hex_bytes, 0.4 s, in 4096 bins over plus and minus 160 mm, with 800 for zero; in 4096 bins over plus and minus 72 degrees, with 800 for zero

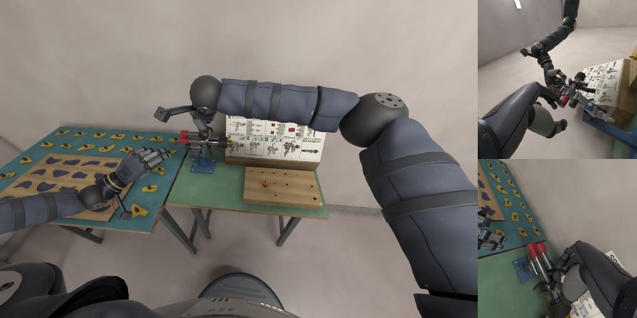R -123 340 431, 2 99 11, -46 -9 89, 0, tips 17 36 105, 19 53 106, 7 45 62, -10 43 56, -22 42 51. L -261 402 376, 49 26 83, -62 78 12, 30, tips 15 -25 125, 24 -70 125, 6 -69 126, -10 -40 66, -21 -39 59. Base. Camera 1393, 0 74 67, 100 0 0

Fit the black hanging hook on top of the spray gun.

8018017F1800800800FFE7F87E18087FA826816800800800800800800800800800800800800800800800B1B800800800800800800800800800800800800800800800800800800
